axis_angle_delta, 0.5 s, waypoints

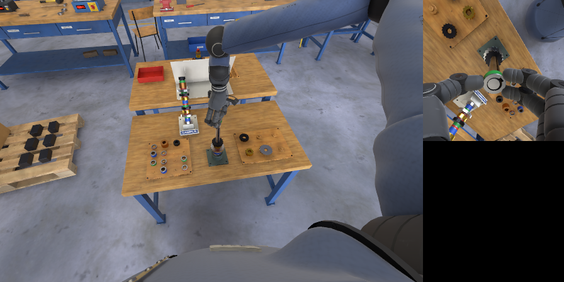R 710 -160 309, -1 -2 -100, -75 66 0, 26, tips 0 -26 158, 15 23 160, -15 24 160. Base. Head -11 52. Camera 132 -20 930, 60 -11 -79, -18 -98 0

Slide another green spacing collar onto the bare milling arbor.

position: 0.0 0.1 -3.2; rotation: 0.92 -0.40 0.00 11.8; gripper: 1.2; thumb: 0.0 0.3 -0.1; index: 0.0 -0.2 -0.1; middle: 0.0 -0.3 -0.1
base: 0.0 0.0 0.0
